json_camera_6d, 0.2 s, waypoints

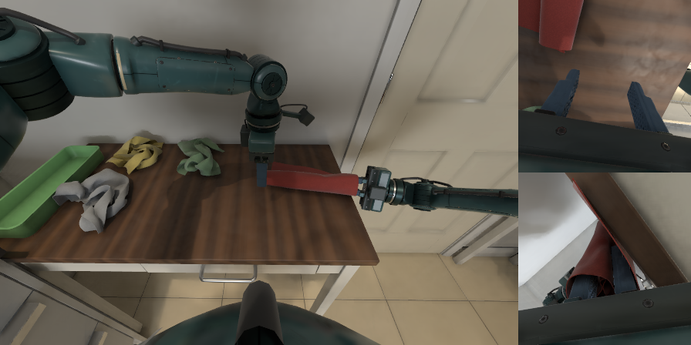R 212 28 565, -95 -15 26, -8 96 26, 18. L 9 -3 479, 0 74 67, -8 67 -74, 60. Base. Head 0 42. Camera 1278, 0 -74 -67
{"right": {"position": [0.212, 0.028, 0.565], "rotation": [0.288, -0.229, 0.930, -0.082, 0.961, 0.263], "gripper": 0.018}, "left": {"position": [0.009, -0.003, 0.479], "rotation": [0.996, 0.055, -0.065, -0.085, 0.671, -0.736], "gripper": 0.060}, "base": [0.000, 0.000, 0.000], "head": [0.000, 0.732]}

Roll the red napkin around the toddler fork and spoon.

{"right": {"position": [0.213, 0.027, 0.566], "rotation": [0.278, -0.122, 0.953, -0.117, 0.980, 0.159], "gripper": 0.012}, "left": {"position": [0.009, -0.003, 0.479], "rotation": [0.996, 0.054, -0.065, -0.085, 0.671, -0.736], "gripper": 0.061}, "base": [0.000, 0.000, 0.000], "head": [0.000, 0.732]}
